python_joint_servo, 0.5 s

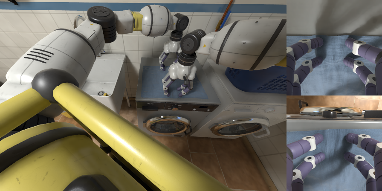R joints 107 2 -105 84 -71 78 136, 642 107 875, 0 0 -100, -53 85 0, 58, tips 29 -41 235, 29 43 234, -29 41 235, -29 -40 235. L joints 102 22 -107 62 -74 85 -22, 893 261 874, 0 0 -100, 52 -85 0, 57, tips 29 41 235, 29 -42 235, -29 -47 235, -29 40 235. Torso joints 537. Camera 133 42 1396, 52 34 -78, 55 -84 0
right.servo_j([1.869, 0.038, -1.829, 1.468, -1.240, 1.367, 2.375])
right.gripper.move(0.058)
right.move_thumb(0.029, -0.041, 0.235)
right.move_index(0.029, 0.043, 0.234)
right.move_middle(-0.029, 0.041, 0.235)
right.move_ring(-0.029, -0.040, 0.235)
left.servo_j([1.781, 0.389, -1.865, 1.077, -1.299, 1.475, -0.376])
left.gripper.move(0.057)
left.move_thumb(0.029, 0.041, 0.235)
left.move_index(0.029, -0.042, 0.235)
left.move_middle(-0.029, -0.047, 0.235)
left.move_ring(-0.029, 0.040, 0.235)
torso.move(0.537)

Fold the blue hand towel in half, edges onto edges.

right.servo_j([1.865, 0.037, -1.833, 1.471, -1.248, 1.360, 2.377])
right.gripper.move(0.051)
right.move_thumb(0.029, -0.033, 0.235)
right.move_index(0.029, 0.044, 0.234)
right.move_middle(-0.029, 0.034, 0.235)
right.move_ring(-0.029, -0.031, 0.235)
left.servo_j([1.776, 0.391, -1.867, 1.080, -1.302, 1.467, -0.375])
left.gripper.move(0.042)
left.move_thumb(0.029, 0.032, 0.235)
left.move_index(0.029, -0.035, 0.235)
left.move_middle(-0.029, -0.046, 0.235)
left.move_ring(-0.029, 0.031, 0.235)
